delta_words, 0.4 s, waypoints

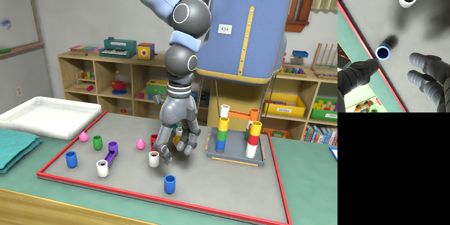R 33 407 569, 0 100 1, 70 -1 72, 46, tips 0 -35 176, 15 33 178, -15 33 178. Base. Camera 548, 1 44 90, 100 -3 0

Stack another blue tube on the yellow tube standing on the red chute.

R left 17 down 47 near 19 tipnear 1 cw 1 open 1t500501500i500500500m500500500 B500500500
